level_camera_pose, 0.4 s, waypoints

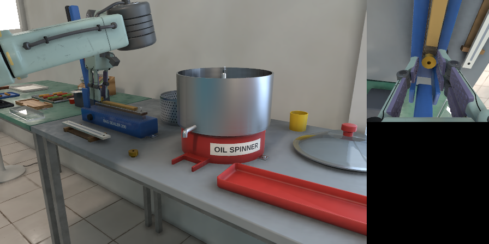R -301 184 986, -10 99 6, -52 0 -85, 31. Base. Camera 1048, 0 29 96, 100 2 0
R425546496490599506448500415031 B500500500

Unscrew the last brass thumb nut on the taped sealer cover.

R425546496499599511401500489000
